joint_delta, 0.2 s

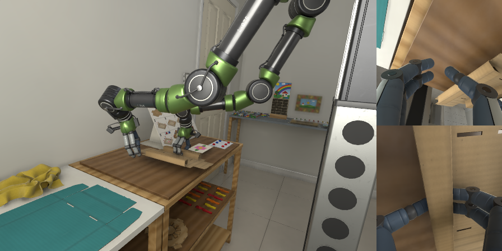R joints -25 17 63 -22 -89 -66, 514 -30 823, -2 27 -96, -6 96 27, 23, tips 0 -19 127, 12 21 129, -12 21 130. L joints 10 22 64 43 -87 114, 563 217 894, -27 -15 -95, 51 -86 -1, 16, tips 0 17 145, 12 -16 146, -12 -16 146. Torso joints 764. Base. Camera -34 796 1195, 52 -83 -22, -84 -54 6

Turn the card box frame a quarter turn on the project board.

R475534415456505556485t500513493i500489495m500489495 L500500499500500500500t500501501i500500500m500500500 B500500500
